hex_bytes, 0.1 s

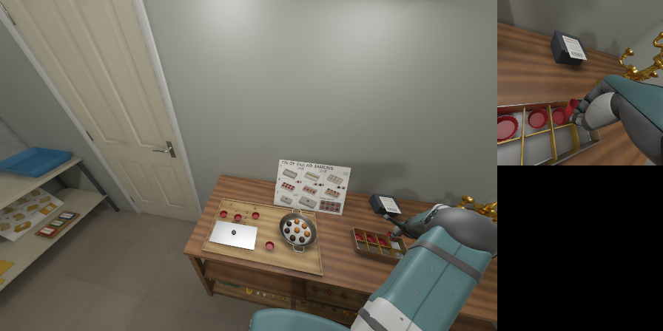R 701 777 415, -11 99 4, 86 8 50, 0, tips 16 39 124, 17 51 125, 6 44 66. Base. Camera 890, 0 63 78, 100 0 0

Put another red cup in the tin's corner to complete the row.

79989983E803803821FFF800800800800800800800800800800800800
